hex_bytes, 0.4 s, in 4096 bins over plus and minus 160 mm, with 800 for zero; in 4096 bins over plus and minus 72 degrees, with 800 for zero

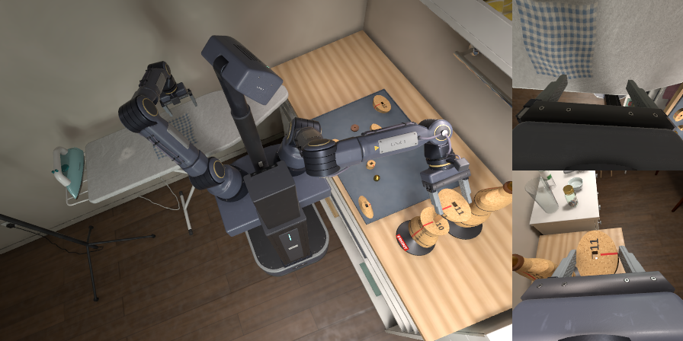R 409 875 292, 26 64 -72, -94 0 -33, 76. L -521 958 849, 0 100 0, 94 0 34, 110. Base. Camera 1260, -17 87 46, 98 19 0

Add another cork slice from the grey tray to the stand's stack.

7358058D380080080058B800800800800800800000800800800
